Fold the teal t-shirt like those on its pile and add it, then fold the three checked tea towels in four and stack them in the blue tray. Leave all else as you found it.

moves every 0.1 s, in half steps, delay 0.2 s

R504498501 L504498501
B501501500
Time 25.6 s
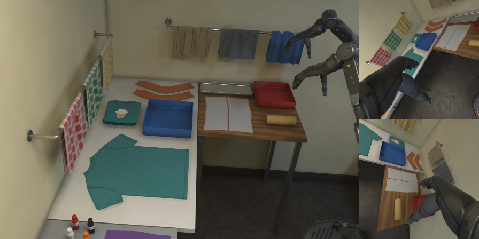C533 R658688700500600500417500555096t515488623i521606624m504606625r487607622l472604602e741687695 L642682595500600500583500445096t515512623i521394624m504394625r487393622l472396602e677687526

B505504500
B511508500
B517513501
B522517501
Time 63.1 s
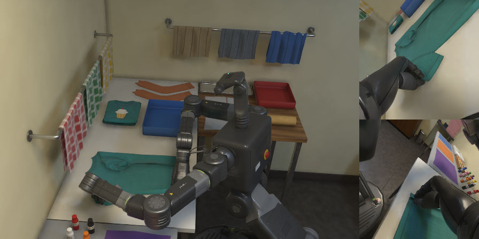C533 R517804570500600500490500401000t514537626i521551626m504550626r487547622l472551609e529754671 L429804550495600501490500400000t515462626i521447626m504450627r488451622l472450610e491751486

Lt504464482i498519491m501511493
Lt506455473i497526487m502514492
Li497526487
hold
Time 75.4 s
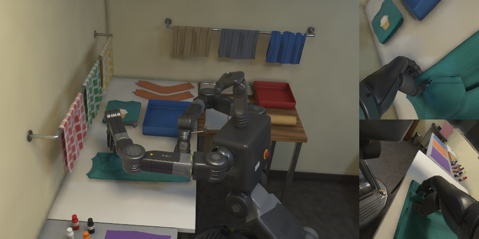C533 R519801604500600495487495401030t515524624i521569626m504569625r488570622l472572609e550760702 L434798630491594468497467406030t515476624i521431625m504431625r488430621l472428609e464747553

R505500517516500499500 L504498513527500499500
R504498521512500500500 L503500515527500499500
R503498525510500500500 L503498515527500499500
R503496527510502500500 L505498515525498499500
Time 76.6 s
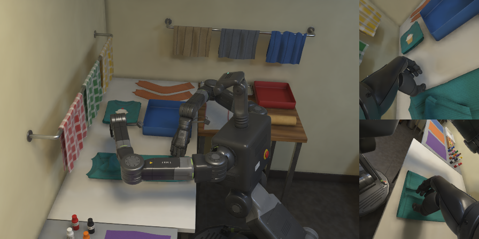C533 R516792618501600507470507405030t515524624i521569626m504569625r488570622l472572609e555749707 L439789639491600501511502401030t515476624i521431625m504431625r488430621l472428609e464750540

R482468541496522501500 L524474504500484500500
R482472539496520501500 L522478502502484500500
R483478537496518501500 L518482501502486500500
R485482534496516501500 L516486499500488500500
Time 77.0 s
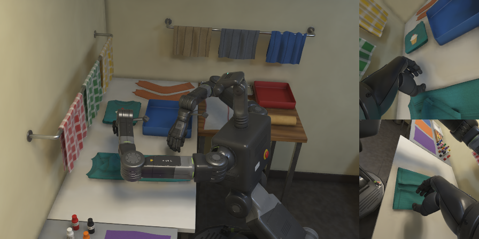C533 R512785626501600503455503411030t515524624i521569626m504569625r488570622l472572609e562745711 L443784640491600501523502403030t515476624i521431625m504431625r488430621l472428609e465745540

R488486530498514502500 L514490501500490500500
R491488525498510502500 L512492500500492500500
L508494500
R499496504
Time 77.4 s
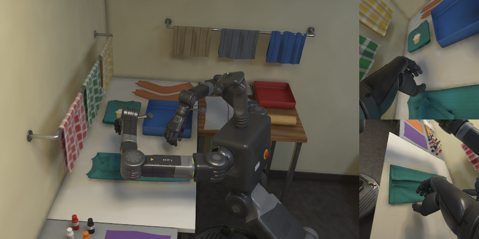C533 R509782632500600500447501415030t515524624i521569626m504569625r488570622l472572609e567745714 L445782640491600500530503405030t515476624i521431625m504431625r488430621l472428609e465744539

hold
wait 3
B500500501
B500499508
B500496521
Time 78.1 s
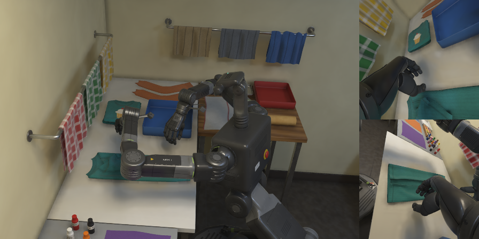C533 R508781634500600500445500416030t515524624i521569626m504569625r488570622l472572609e568745715 L446781640491600500532503405030t515476624i521431625m504431625r488430621l472428609e465743539

B500493537
B500491551
L504498501 B501489562
B501487570
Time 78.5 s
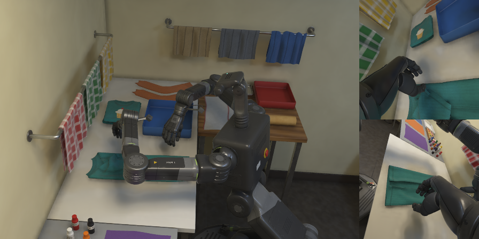C533 R506781629500600500451500413030t515524624i521569626m504569625r488570622l472572609e562745715 L443782631491600500538503408030t515476624i521431625m504431625r488430621l472428609e468743534

B501486575
B501486576
R502498500 B501487574
B501488567
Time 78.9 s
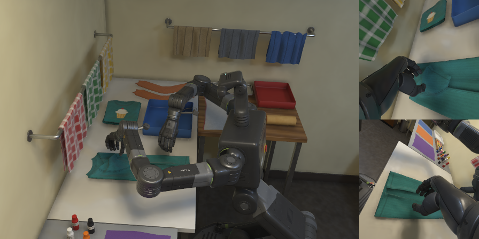C533 R502781617500600500470500405030t515524624i521569626m504569625r488570622l472572609e540745712 L440782606492600498556503417030t515476624i521431625m504431625r488430621l472428609e483743516

B500490558
B500492546
B500494533
B500497516
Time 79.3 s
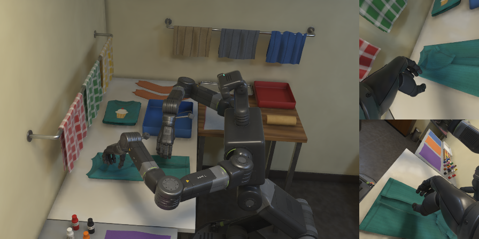C533 R500781606500600500486500401030t515524624i521569626m504569625r488570622l472572609e519745705 L441782585492600497569503428030t515476624i521431625m504431625r488430621l472428609e501743502

hold
hold
R484498509500506500500 L495498503 B500500500
R466498520500514502500 L489500506502498500500
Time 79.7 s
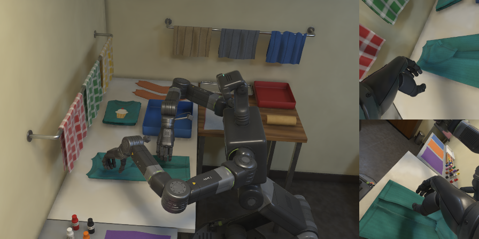C533 R499782602500600500492500400030t515524624i521569626m504569625r488570622l472572609e513745702 L442782578492600496573503432030t515476624i521431625m504431625r488430621l472428609e507743498

R445498532500520502500 L482502511
R432498538500526502500 L479502512502496500500
R421498540500530502500 L475502514502496500500
R415498541499532504500 L471504513502496500500
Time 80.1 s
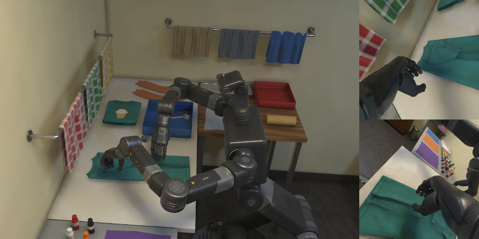C533 R491781606499600500483500402030t515524624i521569626m504569625r488570622l472572609e514746704 L439782579492600497574504433030t515476624i521431625m504431625r488430621l472428609e506744500

R413498539499532504500e507494507 L471508513502496500500
R411498538499532504500 L471508513502496500500
R410496534499532504500 L471510515504496501500
R409498532499534504500 L469510514504494501500
